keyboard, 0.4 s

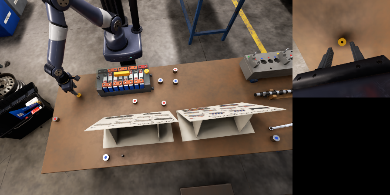R -524 824 476, 0 100 0, 29 0 -96, 48. Base. Camera 1756, -6 90 44, 100 7 0

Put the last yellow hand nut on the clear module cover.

> a6 f14 s3 q2
